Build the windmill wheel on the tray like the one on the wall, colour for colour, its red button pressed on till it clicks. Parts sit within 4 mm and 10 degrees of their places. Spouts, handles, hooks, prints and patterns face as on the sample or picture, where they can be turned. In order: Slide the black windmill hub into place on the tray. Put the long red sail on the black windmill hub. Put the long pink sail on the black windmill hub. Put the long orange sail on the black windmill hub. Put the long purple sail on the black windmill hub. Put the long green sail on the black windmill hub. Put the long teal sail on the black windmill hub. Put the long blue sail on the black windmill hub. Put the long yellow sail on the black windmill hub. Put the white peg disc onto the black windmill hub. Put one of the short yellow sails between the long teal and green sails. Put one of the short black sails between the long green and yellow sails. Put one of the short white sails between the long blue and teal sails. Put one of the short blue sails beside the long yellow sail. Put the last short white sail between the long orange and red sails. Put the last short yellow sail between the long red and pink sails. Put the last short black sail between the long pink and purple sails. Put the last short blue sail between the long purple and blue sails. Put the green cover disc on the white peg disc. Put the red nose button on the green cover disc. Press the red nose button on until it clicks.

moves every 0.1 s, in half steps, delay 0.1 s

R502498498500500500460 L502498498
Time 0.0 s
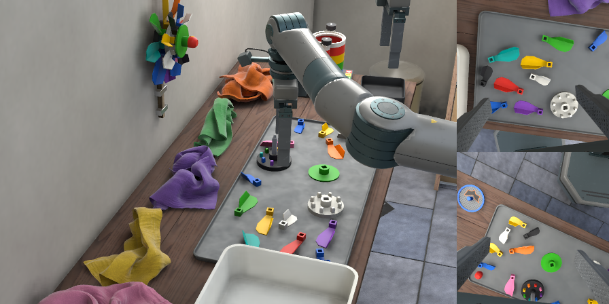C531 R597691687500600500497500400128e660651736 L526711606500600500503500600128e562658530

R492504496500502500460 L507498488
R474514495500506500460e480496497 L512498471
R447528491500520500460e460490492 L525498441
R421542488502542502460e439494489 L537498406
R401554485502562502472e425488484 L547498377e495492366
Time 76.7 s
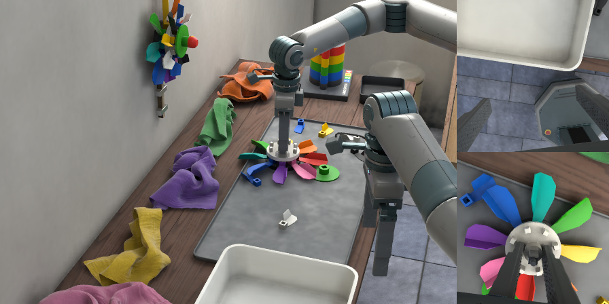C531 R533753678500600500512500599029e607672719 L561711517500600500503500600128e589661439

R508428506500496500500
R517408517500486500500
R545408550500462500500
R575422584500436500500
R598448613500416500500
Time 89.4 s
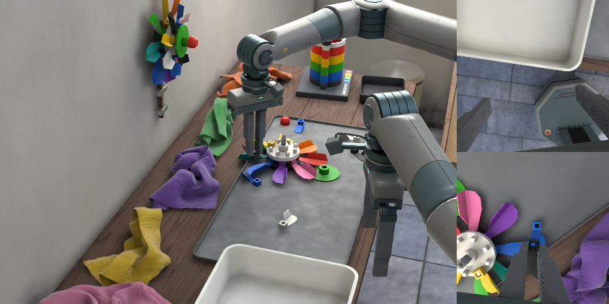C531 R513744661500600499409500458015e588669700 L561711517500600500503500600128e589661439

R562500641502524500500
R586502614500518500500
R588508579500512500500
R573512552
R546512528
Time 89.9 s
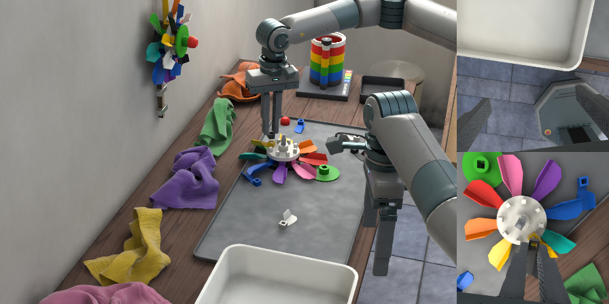C531 R526745687499600500404499472015e604669716 L562710517500600500503500600128e589661439

hold
hold
hold
hold
R502500498500498500500
R500504498500496500500
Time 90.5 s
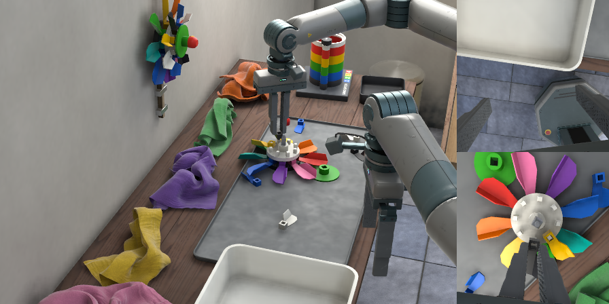C531 R530746689500600500404500473015e609670720 L561711517500600500503500600128e589661439

R500512498
R502516500
R502518500500502502500
R504518500
R502514500
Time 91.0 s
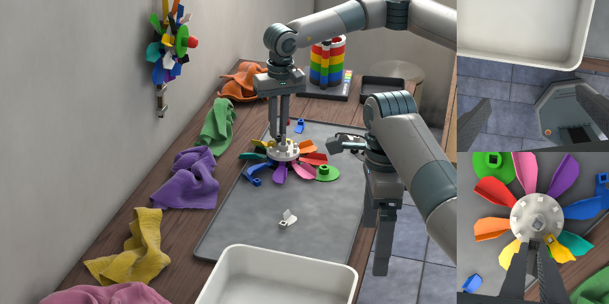C531 R530749689500600500404500472015e609671720 L561711517500600500503500600128e589661439

hold
hold
hold
R502498500502500500510
R502498500502500500503
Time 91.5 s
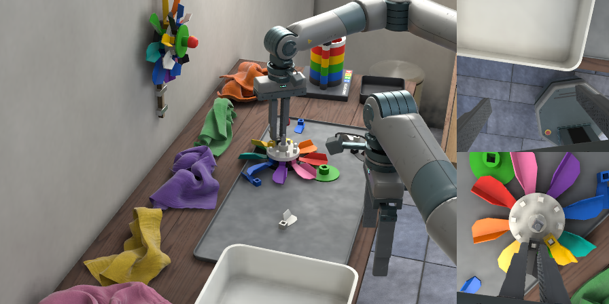C531 R530751689500600500404500472015e609672720 L561710517500600500503500600128e589661439

R502496500
R502484498
R506470500
R524456507500498500500
R551452517500492500500
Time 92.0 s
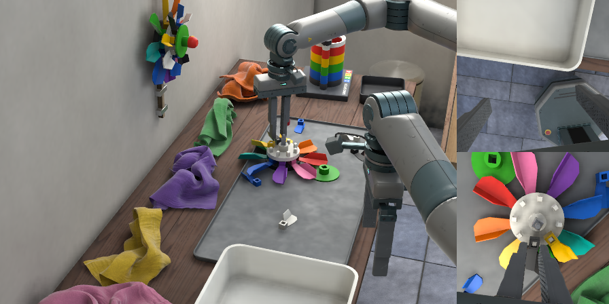C531 R530748689500600500404500472018e609671720 L561711517500600500503500600128e589661439

R592458533500472500500
R627470545500452500509
R649484554500436498500e634506565
R657494556500430498500e645510560
R661506555500426498500
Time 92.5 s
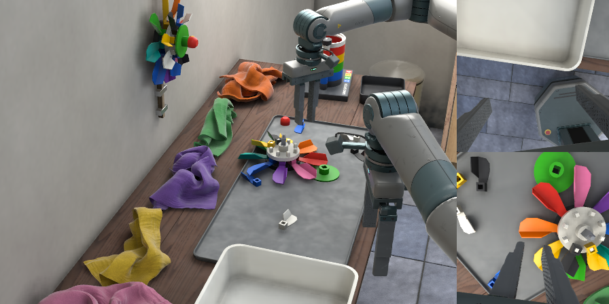C531 R551742697499600501415500448027e627670730 L561710517500600500503500600128e589661439

R659520554498426498500
R645542550500430498500
R622560541500438498500
R586568527500456498500
R551562515500474498500
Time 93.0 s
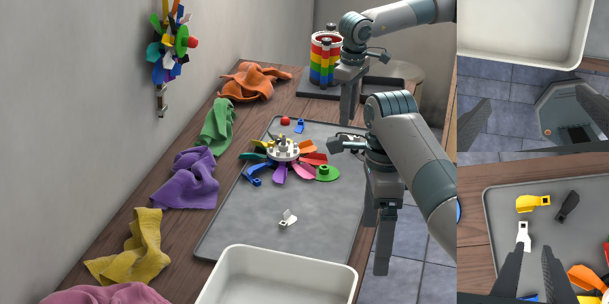C531 R580749708499600500449500414027e657674738 L562710517500600500503500600128e589661439

R524542507
R510522501
hold
hold
hold
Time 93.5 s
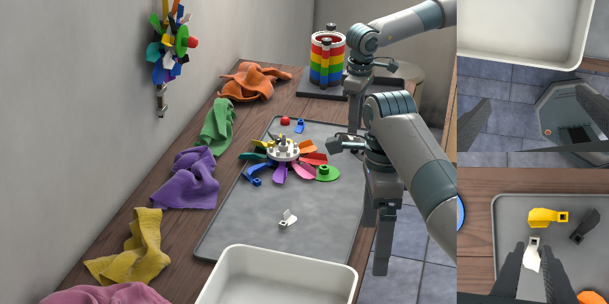C531 R584756709500600500456500410027e663676739 L561711517500600500503500600128e589661439

R502508498
R502518498
R502522498
R500520498
hold
R500504498500500500473
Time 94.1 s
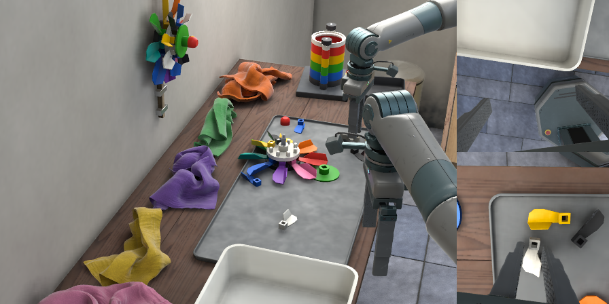C531 R584760709500600500456500410027e662677739 L561710518500600500503500600128e589661439

hold
hold
hold
R502494498
R500474498
R490446497500498500500
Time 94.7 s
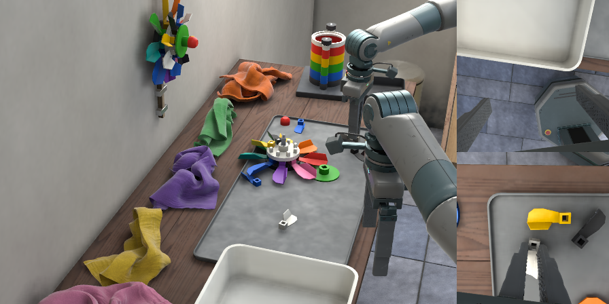C531 R584761709500600500456500410015e662677739 L561710517500600500503500600128e589661439

R460416492500488500500
R425402486500476500500
R387412480500464500500e387470480
R360434475500458500500e356466470
R344460474502454500500e344466458
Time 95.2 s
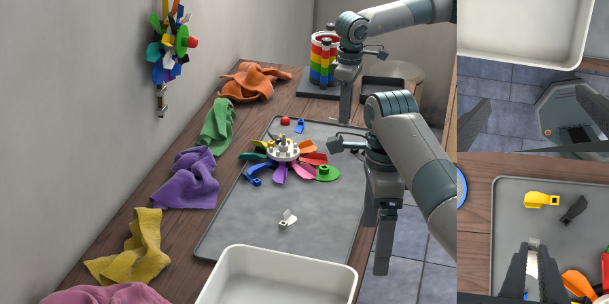C531 R574746707500600499466499406015e653674738 L561710517500600500503500600128e589661439

R336476471502452502500e339474447
R334488465502452502500e342482436
R337494455502452504500e346486426
R346498434500452504500
R365500413500454504500
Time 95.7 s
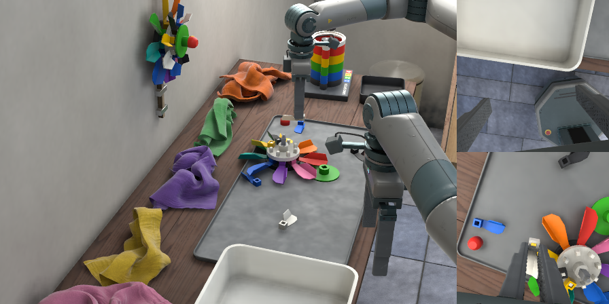C531 R541741701501600500498500400015e622669727 L561710518500600500503500600128e589661439

R406502389500458502500
R449510375502464502500
R484522393502476502500
R500530422500486502500
R502526458
